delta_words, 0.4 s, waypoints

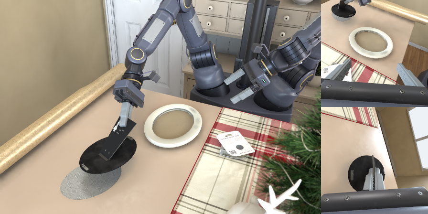R -110 559 710, -12 52 -84, -42 -80 -43, 2. L 242 545 874, -77 64 0, 0 0 100, 110. Camera 1639, 0 58 82, 100 0 0

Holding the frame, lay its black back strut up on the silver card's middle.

R left 44 down 28 near 51 cw 5 close 2 L right 0 tipaway 0
